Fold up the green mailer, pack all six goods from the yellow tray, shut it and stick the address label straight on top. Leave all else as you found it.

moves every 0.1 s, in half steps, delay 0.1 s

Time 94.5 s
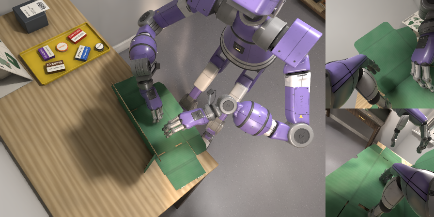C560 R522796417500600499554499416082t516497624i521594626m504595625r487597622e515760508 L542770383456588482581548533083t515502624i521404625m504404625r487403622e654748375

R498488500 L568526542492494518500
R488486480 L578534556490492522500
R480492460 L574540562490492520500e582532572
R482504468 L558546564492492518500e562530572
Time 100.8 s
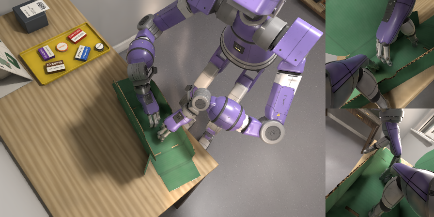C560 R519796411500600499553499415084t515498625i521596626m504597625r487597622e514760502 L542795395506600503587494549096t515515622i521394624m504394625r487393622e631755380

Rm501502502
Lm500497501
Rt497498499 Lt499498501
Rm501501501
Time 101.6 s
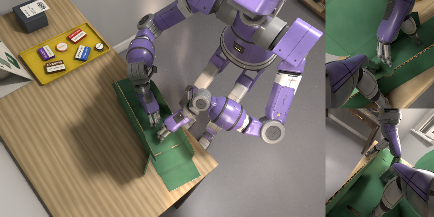C560 R520795412500600499553499415094t512492624i521600626m505602627r487599622e514759502 L541795395503600501587497549096t514511623i521394624m504397625r487393622e632756381

R450480572494504496500m499494499
R446482580494504494500 Lt500501500m500492501
R450484578494506494500m499498500 Lm500492501
R452486582494506496500 Lm500491500
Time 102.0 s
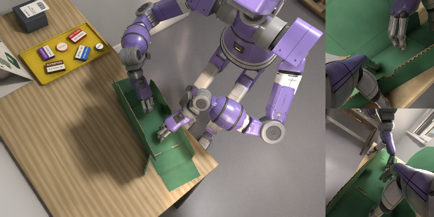C560 R511789425503600495551494414084t515498624i521596626m505597626r487596622e511754517 L541795394502600501587498550096t515512623i521394624m504397625r487393622e632756381

R462490586496504496500 Lm500490500
R476494588498502498500 Lm500490499
R488500590e524458580 Lt501499500m500489499
R498502590
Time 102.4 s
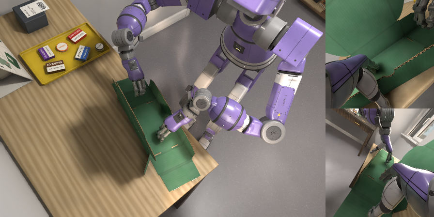C560 R503786444504599490547489413083t515498624i521596626m504596626r487596622e513743536 L541795395502600501587498550096t515513623i521394624m504396626r487393622e633756381

R512504584
R534506572
R556506558
R574508550 Lt499500500
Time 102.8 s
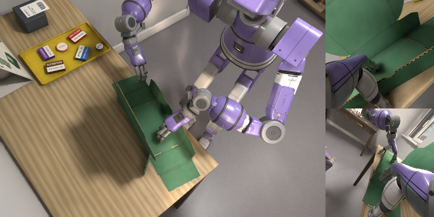C560 R506786463504599490548489413083t515498624i521596626m504596626r487596622e522737552 L541795395502600501587498550096t516512623i521394624m504393625r487393622e633756381

R574508522
R560506478
R522504450
R474502444 Lt500499500
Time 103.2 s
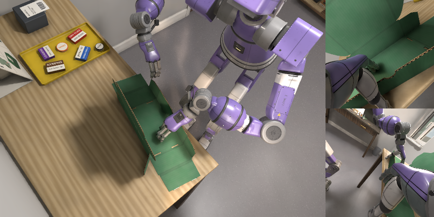C560 R521788467504599491547490413083t515498624i521596626m504596626r487596622e532739558 L542795395502600501587498550096t515512623i521394624m504393625r487393622e633756381

R450500444
R454500440 Lt500498500m500497500
R470502434e458524442 Lt500500501m501500500
R484502428 Lt500501500m501502501
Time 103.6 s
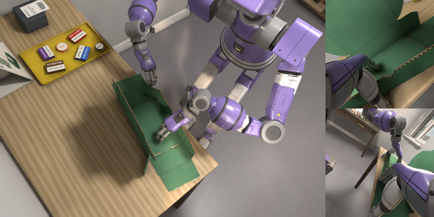C560 R515788455505600491548490413083t515498624i521596626m504596626r488596622e519739548 L541795395502600501587498550096t515511623i521394624m504387624r487393622e632756381

R500500426r499501500 Lm501503501
R516498428 Lm500505502
R528500440 Lm500506502
R532500456 Lm500507503
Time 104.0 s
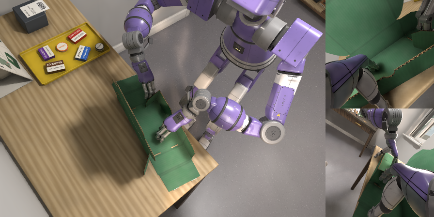C560 R514788439505600492548490413082t515498624i521595626m504595626r487596622e514747534 L541796394502600501587498550096t515512623i521394624m504387624r487393622e632756381

R530500470r501500500 Lm500508503
R526500480i500503499 Lm500509503
R506502498 Lm500510503
R474502524 Lm500511503
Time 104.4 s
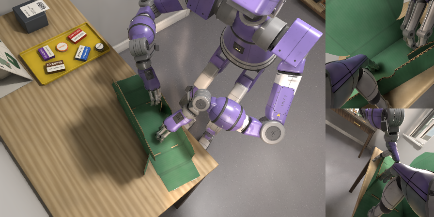C560 R521787432505600491547490412083t515498624i521595626m504596626r488597622e514752528 L541795394502600501587498549096t515512623i521394624m504388624r487393622e632756381

R452502548i501501500 Lt501499500m500512504
R444502566 Lt501498500m500513504
R442502560i501500500 Lt501497501m500514504
R442502536i500499500 Lt500497501m500514503
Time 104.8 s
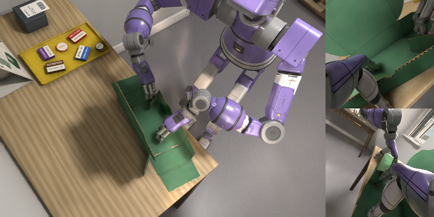C560 R513788442505599491547490413084t515498624i521597625m504596626r488597622e514745537 L541795394502600501587498549096t516512623i521394624m504389625r487393622e632756381

R438504520 Lt500497501m501515503
R438506514 Lm501516503
R438504512 Lm500517503
R440502510500500500500 Lm500517503
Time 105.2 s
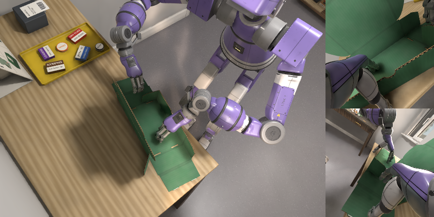C560 R500788448505599491548490413083t515498624i521596625m504596626r488597622e513742538 L541795394502600500587498549096t516509623i521394624m504390625r487393622e632756381

R442502508 Lm500518503
R442500508 Lm500519503
R432500496
R416502472 Lt499499500m500520503
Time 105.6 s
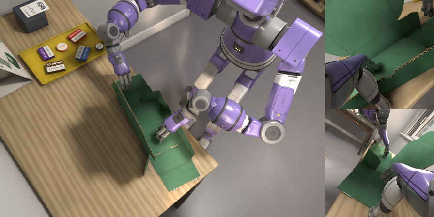C560 R487788450505599490548489413083t515498624i521596625m504596626r488597622e510742534 L541795394502600500587498549096t516508624i521394624m504390625r487393622e632756381

R420502454 Lm500521503
R442500454 Lm500521502
R476500462 Lm500522502
R508500466
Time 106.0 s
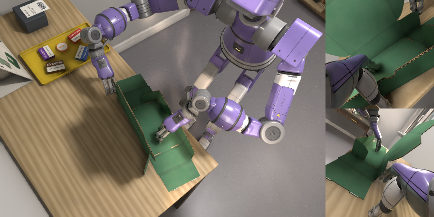C560 R471789442506599491548489413083t515498624i521596625m504596626r488597622e504745518 L540795394502600500587498549096t515508623i521394624m504391625r487393622e632756381

R536500482
R558500510
R572502522498500506500
R574504510492500512500
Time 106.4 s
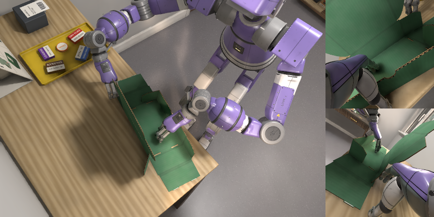C560 R478789439505599491547490413083t515498624i521596625m504596626r488597622e506746520 L540795394502600501587498549096t515508623i521394624m504395625r487393622e632756381

R574506488490500518500 Lm501514503
R572508468488500522500i500500501 Lm501513503
R564508454488498522500 Lt501500500m501512503
R552508444488498520500 Lm501510503
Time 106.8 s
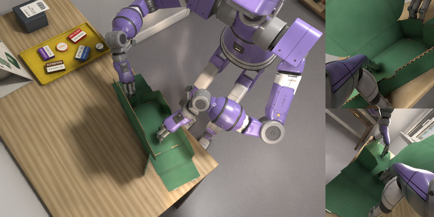C560 R493790437491598484548490413083t515498624i521596625m504595626r488597622e512747531 L541795394502600500587498549096t515507624i521394624m504399626r487393622e632756380

R536504442490500516500m500501499
R518502448494500510500i500500499 Lm500509502
R506502456r499501499 Lm500508502
R500502466r499502499 Lm500507502
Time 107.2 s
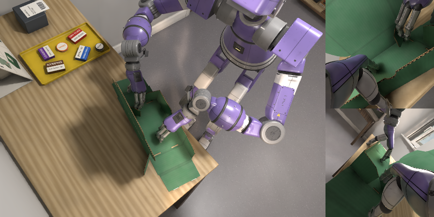C560 R501790425479595478550490414083t515498624i521596626m504596625r488595622e514753526 L541795394502600500587498549096t516507624i521394624m504398626r487393622e632756380

R496500494500500496500 Lm500506502
R494498534504500492500 Lm500505501
R486496568506500488500r499501500 Lm500504501
R474496586508500484500 Lm500503501
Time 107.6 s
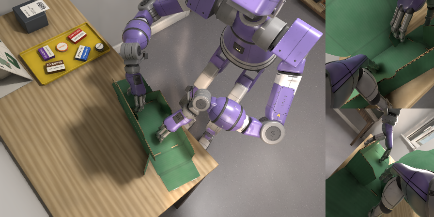C560 R501790425482596479550490414083t515498624i521596625m504596625r488597621e513753525 L541795394502600500587498549096t516507624i521394624m504398626r487393622e632756380

R474498572508500484500 Lm500502501
R486500532r501499500 Lt499500500
Lm501502502
Lm501501502
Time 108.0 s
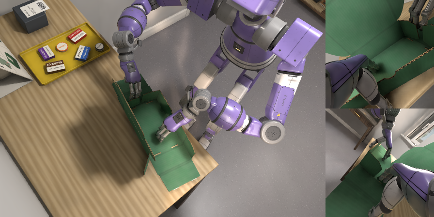C560 R497789439491598482549489413083t515498624i521596625m504596625r487597621e513745535 L541795394502600501587498549096t516507624i521394624m504397625r487393622e632756381

Lm501500502
hold
Lm500499502
R498502500
Lm500498501
R496502500 Lt501500500
Lm501497501
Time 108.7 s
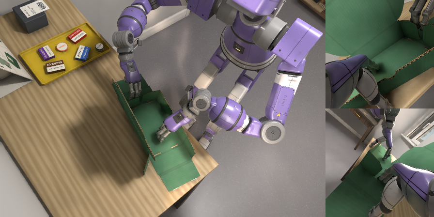C560 R497790439491598483549489413083t515498624i521596625m504596625r488596621e513745535 L541795394502600501587498550096t515507623i521394624m504396626r487393622e632756381

hold
Lm501496501
hold
Lm500495501
hold
hold
Lm500494500
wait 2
Lm500493500
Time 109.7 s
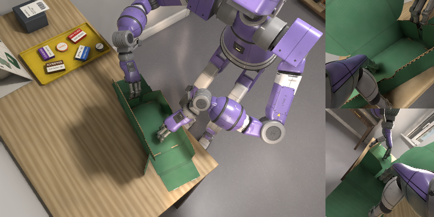C560 R497790439491598483549489413083t515498624i521596625m504596625r488596621e513745535 L541795394502600501587498550096t516507624i521394624m504395625r487393622e632756381

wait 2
Lm501493500
Lm501492500
hold
Lt499500500
hold
Lm500491500
Rt500499500i500501500m500497500
Rt500496500i498504500m500482495r500486500
Rt500493500i496507500m501458478r500459487
Rt500492499i495507499m502455460r502447463 Lt501500499m500491499
